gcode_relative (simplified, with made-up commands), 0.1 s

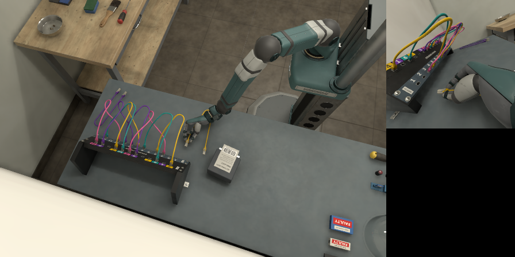R 541 534 873, 9 91 -40, 99 -10 -2, 1, tips 15 35 125, 16 58 126, 6 45 63. Base. Camera 334 930 2090, 15 -35 -93, -96 -28 -5

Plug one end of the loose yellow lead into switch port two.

G91 G1 X9.0 Y1.3 Z0.8 A-0.1 B0.0 C-0.3 S0.0
